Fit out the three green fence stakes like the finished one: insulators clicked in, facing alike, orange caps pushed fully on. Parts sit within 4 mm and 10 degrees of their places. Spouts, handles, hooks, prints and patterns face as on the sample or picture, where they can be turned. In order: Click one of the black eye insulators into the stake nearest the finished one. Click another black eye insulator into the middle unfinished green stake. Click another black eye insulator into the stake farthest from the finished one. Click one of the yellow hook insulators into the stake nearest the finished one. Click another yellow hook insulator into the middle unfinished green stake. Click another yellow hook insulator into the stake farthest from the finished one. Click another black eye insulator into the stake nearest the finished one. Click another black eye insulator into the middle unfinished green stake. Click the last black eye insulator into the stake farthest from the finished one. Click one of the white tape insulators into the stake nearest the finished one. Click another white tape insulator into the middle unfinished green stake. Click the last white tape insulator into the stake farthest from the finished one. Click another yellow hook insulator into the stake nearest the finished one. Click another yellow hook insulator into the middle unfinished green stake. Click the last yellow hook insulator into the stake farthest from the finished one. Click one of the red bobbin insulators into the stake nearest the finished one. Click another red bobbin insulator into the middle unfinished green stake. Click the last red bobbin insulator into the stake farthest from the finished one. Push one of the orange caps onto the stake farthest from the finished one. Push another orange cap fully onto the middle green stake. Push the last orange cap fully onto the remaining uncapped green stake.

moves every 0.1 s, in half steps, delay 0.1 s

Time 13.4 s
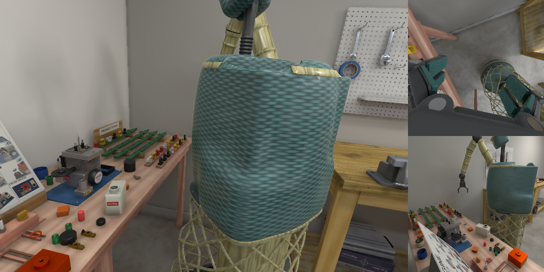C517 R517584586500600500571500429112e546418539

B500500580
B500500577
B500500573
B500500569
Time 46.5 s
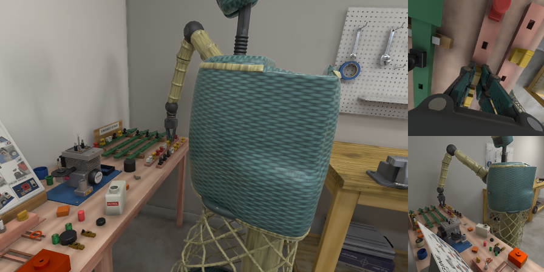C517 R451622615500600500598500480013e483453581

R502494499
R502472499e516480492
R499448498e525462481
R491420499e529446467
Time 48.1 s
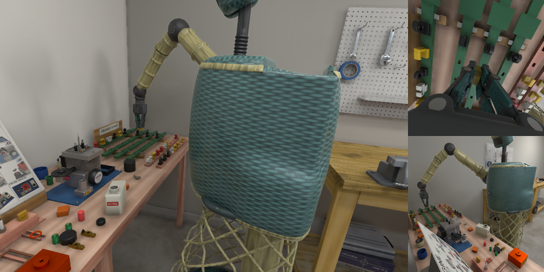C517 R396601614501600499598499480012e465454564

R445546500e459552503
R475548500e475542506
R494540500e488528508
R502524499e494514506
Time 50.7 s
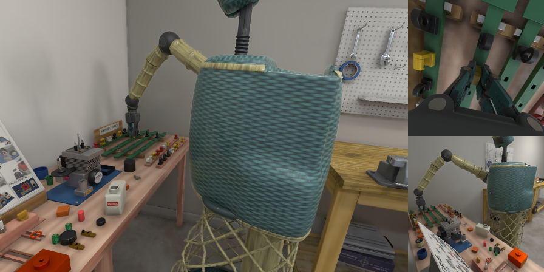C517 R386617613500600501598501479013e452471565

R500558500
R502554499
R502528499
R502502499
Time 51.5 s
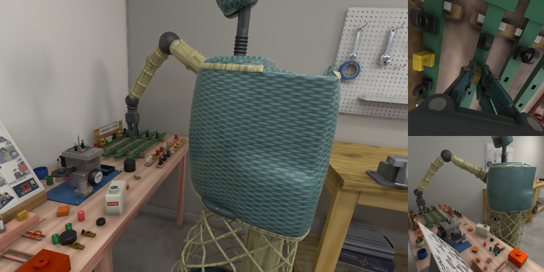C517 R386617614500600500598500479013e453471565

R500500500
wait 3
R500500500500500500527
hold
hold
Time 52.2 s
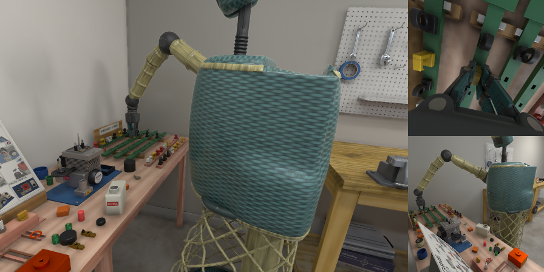C517 R386617614500600500598500479015e453471565

hold
R501490497
R501468497
R511448496
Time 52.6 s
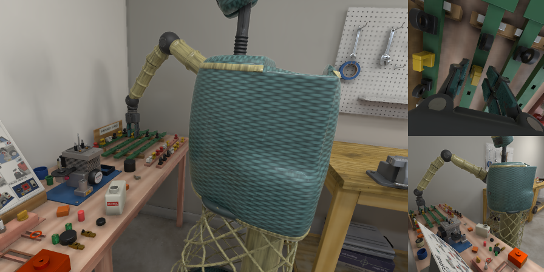C517 R386617614500600500598500479040e453470565

R537442492
R563452487
R585472482
R599490479
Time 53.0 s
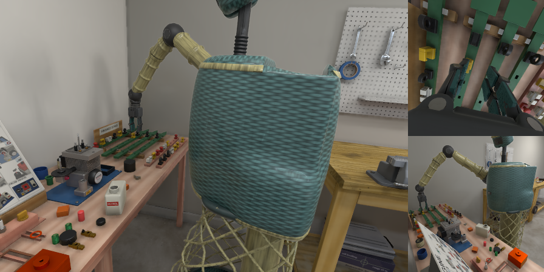C517 R393605612500600500598500479040e460459563

R602498478
R603500480
R603500480e549462507
R602500478e551464506
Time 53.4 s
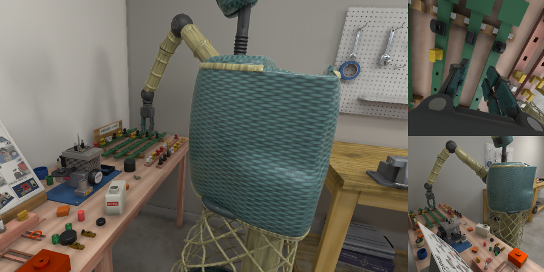C517 R412604608499600500598501479040e470448563

R602500478e548466505
R600508479e541474507
R595524481e530488515
R575542485e511508521
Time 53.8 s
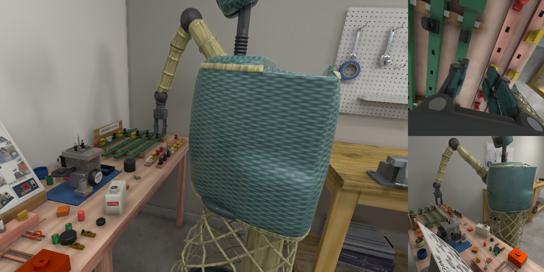C517 R437605603499600500598501480040e481441565

R544560492e488530527
R515566495e474542528
R502554499e474540522
R500536500e480528515
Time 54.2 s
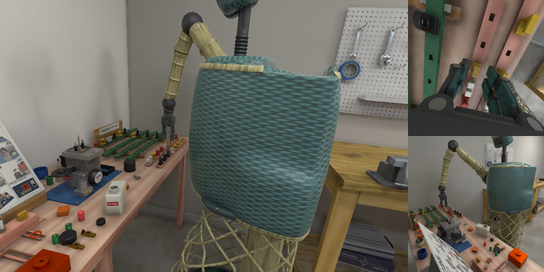C517 R448617601500600500598500479040e480446570

R499520498e488516508
R499508498e495508504
Re499504503
R500500500
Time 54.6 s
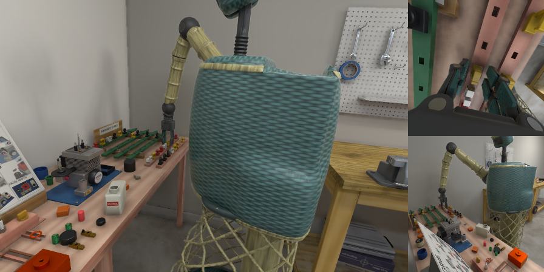C517 R448622601500600500598500479040e477450573

hold
hold
R499500498500500500460
hold
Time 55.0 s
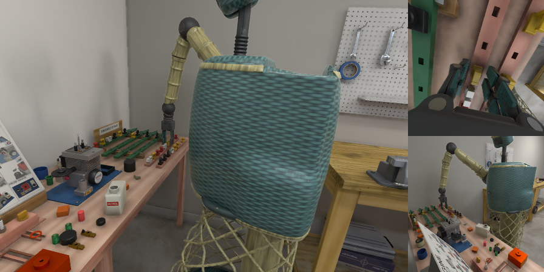C517 R448622601500600500598500479040e477450573

hold
hold
R502498499
R502480499
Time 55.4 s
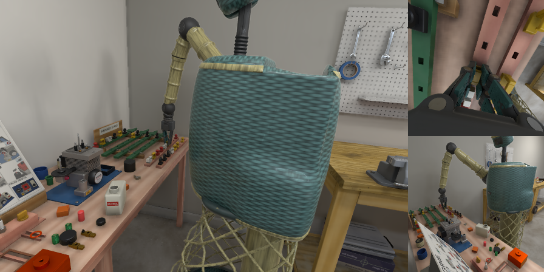C517 R448622601500600500598500479012e477450573

R500458500
R497434499502496499500
R491420499502488499500
R485430501500464500500e548458486
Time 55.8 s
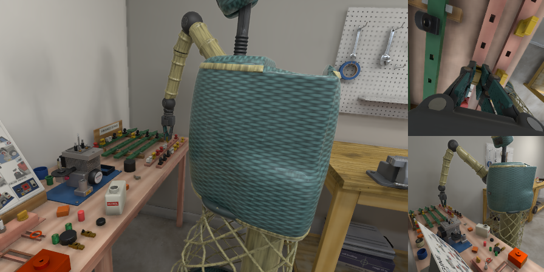C517 R448612601500600500598500482012e481444569

R480454505499438498500e549478513
R475472508499424498500e541494526
R469480508500420500500
R463484504500420500500
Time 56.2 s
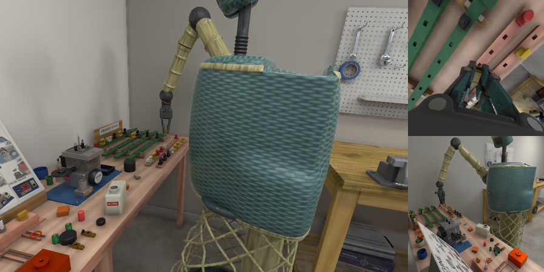C517 R443602602500600500596500528012e490438569

R464488506500420500500
R462494506500422500500
R461498509500422500500
R462500506500422500500
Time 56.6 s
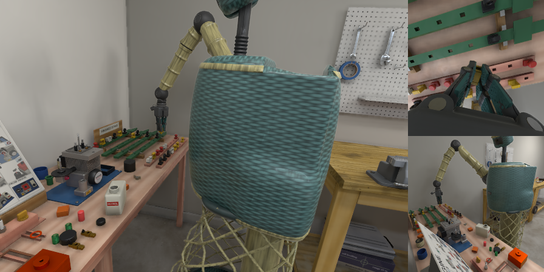C517 R435600603500600500563500578012e496441577

R462498506500420500500e528536552
R462498506500420500500e526540552
R462500506500422500500e523542549
R460500507500422500500e517542545
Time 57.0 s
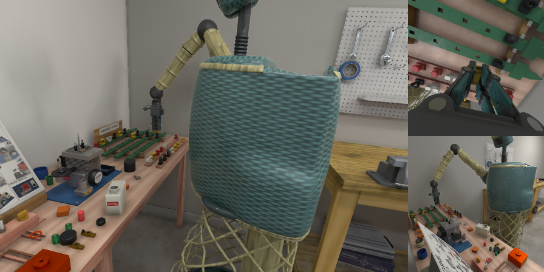C517 R427600605500600500508500600012e502448588

R461500505500420500500
R462500506500420500500
R462500506500422500500
R462502506500422500500
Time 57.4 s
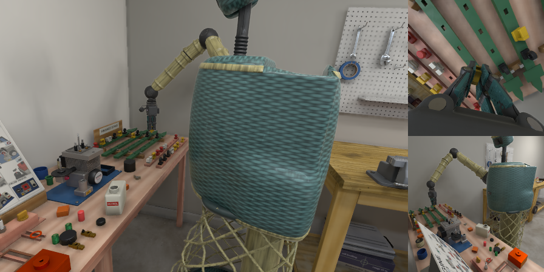C517 R419600607500600500456500590012e504457597

R462504506500420500500e505548534
R461506505500420500500
R464510506500422500500
R464524506500442500500
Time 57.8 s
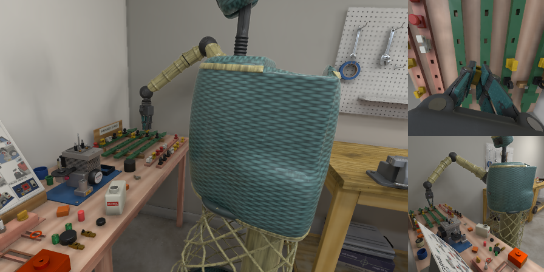C517 R410601609500600500410500543012e505467604

R466538505500466500500
R475544502501484502500
R489540499
R502528499e494520508
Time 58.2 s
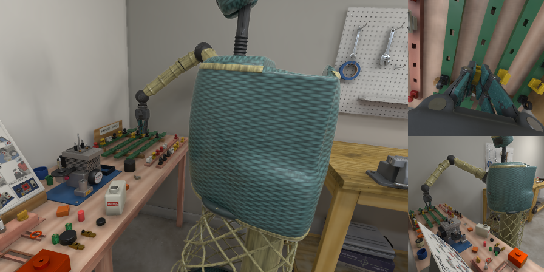C517 R404608610501600500402500521012e499476606

R502512499500500500500e501514508
R502506499e501504502
R499502498
hold
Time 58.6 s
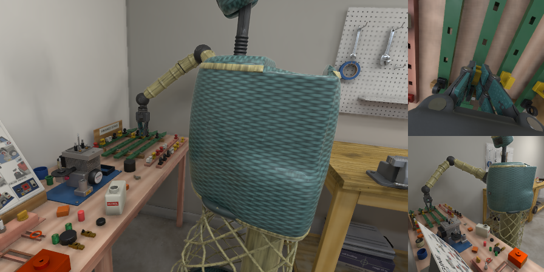C517 R405613610500600500402500521012e498479607

hold
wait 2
R500500500
R502502499
R502506499
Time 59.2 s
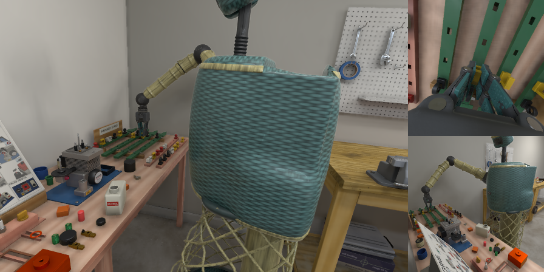C517 R404613610500600500402500521012e497479606

R500510500500500500509
R500514500
R499516498
hold
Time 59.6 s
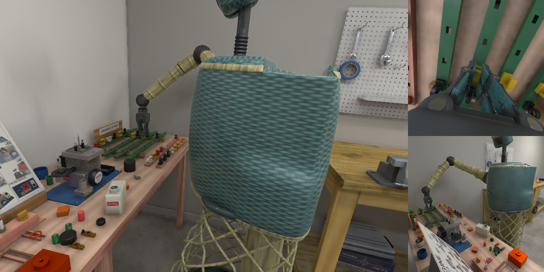C517 R405615610500600500402500521013e497480607

hold
hold
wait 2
R502516499
R500530500
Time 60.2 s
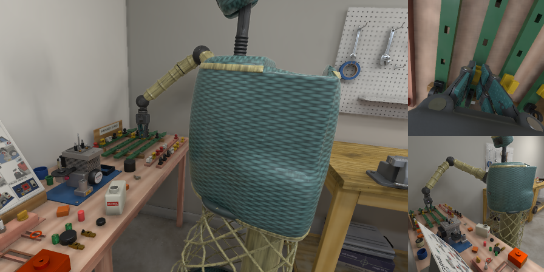C517 R405616610500600500402500521013e496480607

R502542499
R502554499
R502554499
R499550498
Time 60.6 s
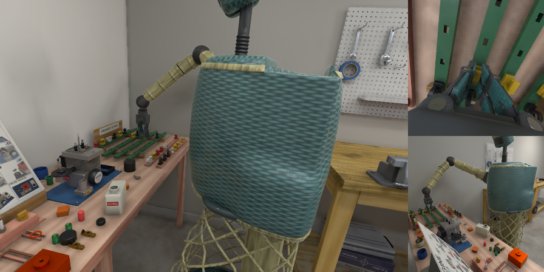C517 R405617610500600501402500521013e495481606

R499526498
R499502498
R499498498
R499496498e506502504
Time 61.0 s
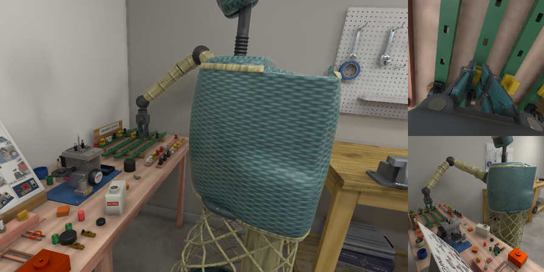C517 R405617610500600500402500521013e496480606

R499496498
hold
R499496498500500500527
hold
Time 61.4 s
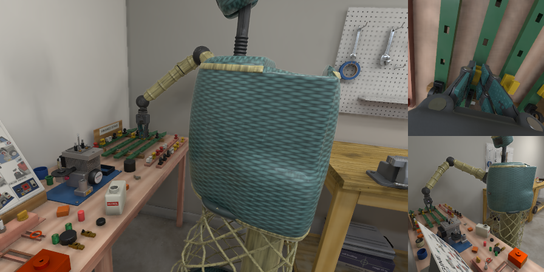C517 R405617610500600500402500521013e496481607

hold
hold
R499498498
R501476497
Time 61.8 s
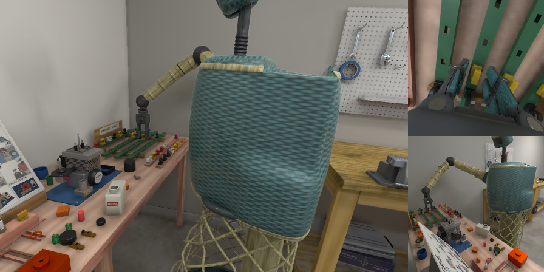C517 R405616610500600500402500521040e496481607

R506454500
R532444506
R561448513
R587468521
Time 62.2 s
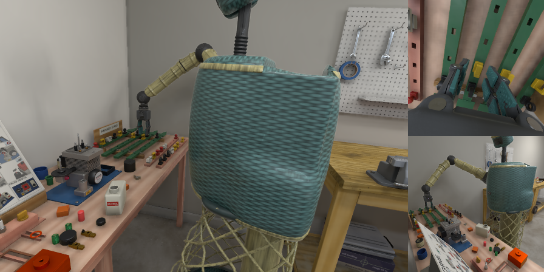C517 R407608611500600500402500521040e502476607

R601488525e599488524
R606498526e603496524
R608500525e602498520
R608498525e603498516
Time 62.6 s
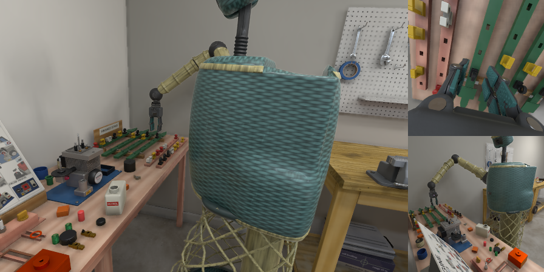C517 R428604616500600500402500521040e523472611

R608500525e606502513
R608500525e606506508
R606504526e605508505
R601514525e596514502
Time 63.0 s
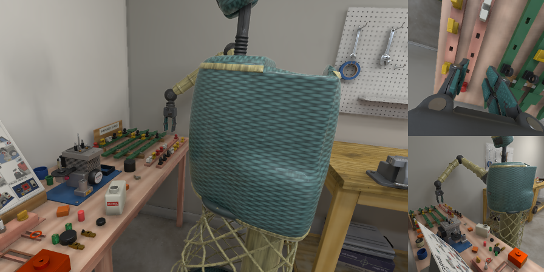C517 R451604621499600500402499521040e546472614

R592532522e577518502
R561554513e534524507
R528568507e494528515
R508562504e478526516
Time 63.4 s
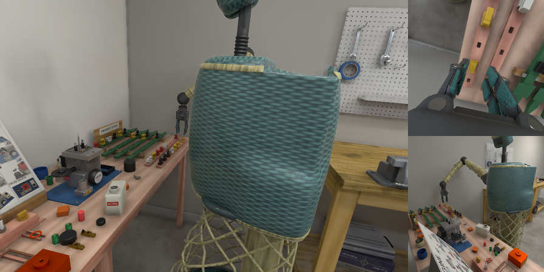C517 R469611625499600500402499521040e563477615

R503546501e480520511
R502524499
R501512497
hold
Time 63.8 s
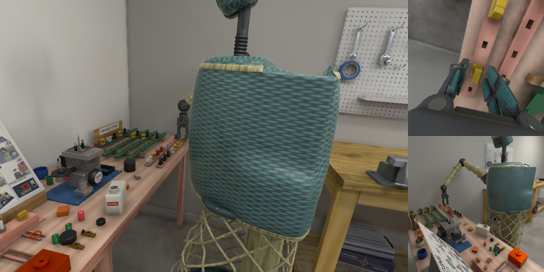C517 R471622626500600500402500521040e559482618

R499502498
hold
hold
hold
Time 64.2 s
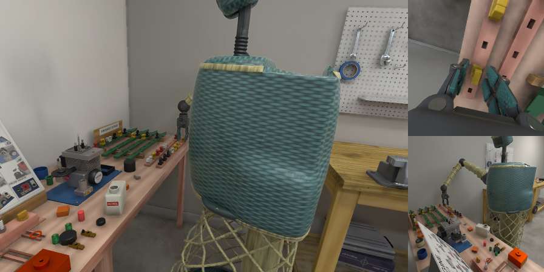C517 R471622626500600500402500521040e558482618

R499498498500500500460
hold
hold
hold
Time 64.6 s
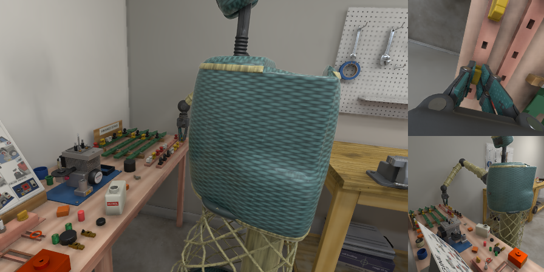C517 R471622626500600500402500521013e558482618

hold
hold
R500486500
R500464500
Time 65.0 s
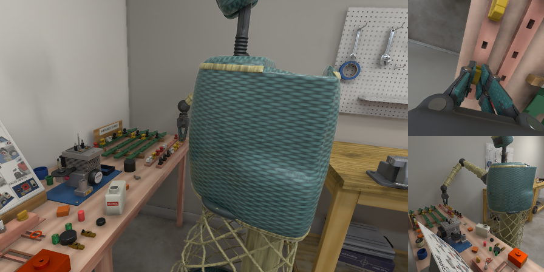C517 R471622626500600500402500521012e558482618

R497438497e525470485
R491414492e527462480
R471412484e506460481
R440432474e468468487
